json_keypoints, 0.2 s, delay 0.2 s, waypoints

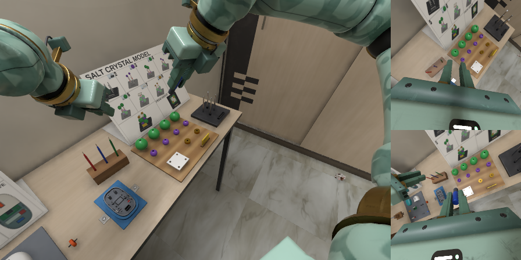R 496 -181 1130, 45 28 -85, 23 -95 -20, 13. L 566 -12 1066, 47 -34 -82, -58 -81 0, 18. Base. Head -30 43. Camera 164 -41 1315, 63 -36 -68, -50 -87 0
{"right": {"points": [442.5, -215.0, 1232.3, 492.4, -165.4, 1133.7, 499.9, -196.8, 1127.2]}, "left": {"points": [509.8, 28.6, 1163.7, 554.7, -27.4, 1065.6, 577.0, 3.7, 1065.5]}, "base": [0.0, 0.0, 0.000], "head": [-0.519, 0.754]}

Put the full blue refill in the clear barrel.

{"right": {"points": [442.0, -214.0, 1231.9, 493.3, -170.6, 1131.9, 497.9, -190.1, 1127.9]}, "left": {"points": [498.6, 31.4, 1131.9, 561.4, -7.8, 1035.5, 572.8, 28.8, 1035.7]}, "base": [0.0, 0.1, 0.001], "head": [-0.517, 0.754]}
